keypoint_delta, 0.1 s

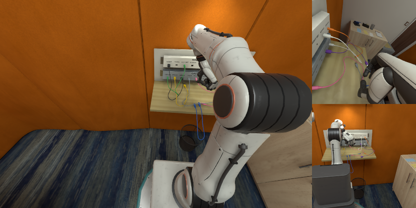R 310 415 525, -2 99 16, 83 11 -54, 4, tips 24 48 155, 25 85 157, 8 62 106, -14 57 94, -30 55 84. Base. Camera 1418, 0 74 67, 100 0 0

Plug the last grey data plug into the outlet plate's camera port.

R523529483514503481504500482t500500500i500500500m500500500r500500500l500500500 B500500500
